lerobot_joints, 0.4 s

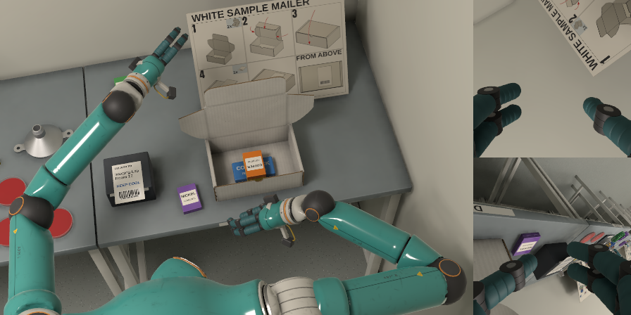R joints 6 76 -11 136 -88 42 95, 336 -179 128, 30 73 -62, -62 64 45, 28, tips 0 -23 145, 12 22 146, -12 22 146. L joints 81 25 -43 76 29 -36 3, 710 -93 364, 80 -58 -16, 20 51 -84, 59, tips 0 39 146, 12 -38 147, -12 -38 147. Torso joints 476. Base. Camera -409 -135 1659, 51 -4 -86, -16 -98 -6
{"right_j1.pos": 6.3, "right_j2.pos": 75.8, "right_j3.pos": -11.2, "right_j4.pos": 135.6, "right_j5.pos": -88.4, "right_j6.pos": 41.8, "right_j7.pos": 95.5, "right_grip.pos": 22, "right_thumb_x.pos": 0.0, "right_thumb_y.pos": -23.1, "right_thumb_z.pos": 145.3, "right_index_x.pos": 11.5, "right_index_y.pos": 22.1, "right_index_z.pos": 146.2, "right_middle_x.pos": -11.5, "right_middle_y.pos": 22.0, "right_middle_z.pos": 146.1, "left_j1.pos": 81.2, "left_j2.pos": 24.6, "left_j3.pos": -43.1, "left_j4.pos": 75.5, "left_j5.pos": 29.4, "left_j6.pos": -36.3, "left_j7.pos": 2.7, "left_grip.pos": 47, "left_thumb_x.pos": 0.0, "left_thumb_y.pos": 38.8, "left_thumb_z.pos": 145.6, "left_index_x.pos": 11.5, "left_index_y.pos": -37.7, "left_index_z.pos": 146.9, "left_middle_x.pos": -11.5, "left_middle_y.pos": -37.7, "left_middle_z.pos": 146.7, "t1.pos": 475.7, "forward.pos": 0.0, "left.pos": 0.0, "turn_left.pos": 0.0}

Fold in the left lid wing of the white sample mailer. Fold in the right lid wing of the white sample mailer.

{"right_j1.pos": 6.2, "right_j2.pos": 75.8, "right_j3.pos": -11.2, "right_j4.pos": 135.6, "right_j5.pos": -88.3, "right_j6.pos": 41.8, "right_j7.pos": 95.4, "right_grip.pos": 22, "right_thumb_x.pos": 0.0, "right_thumb_y.pos": -23.2, "right_thumb_z.pos": 145.3, "right_index_x.pos": 11.5, "right_index_y.pos": 22.4, "right_index_z.pos": 146.3, "right_middle_x.pos": -11.5, "right_middle_y.pos": 22.4, "right_middle_z.pos": 146.2, "left_j1.pos": 76.7, "left_j2.pos": 22.2, "left_j3.pos": -35.9, "left_j4.pos": 72.6, "left_j5.pos": 35.6, "left_j6.pos": -52.7, "left_j7.pos": 4.3, "left_grip.pos": 47, "left_thumb_x.pos": 0.0, "left_thumb_y.pos": 38.2, "left_thumb_z.pos": 145.6, "left_index_x.pos": 11.5, "left_index_y.pos": -37.2, "left_index_z.pos": 146.9, "left_middle_x.pos": -11.5, "left_middle_y.pos": -37.2, "left_middle_z.pos": 146.7, "t1.pos": 475.9, "forward.pos": 0.1, "left.pos": 0.0, "turn_left.pos": 0.0}
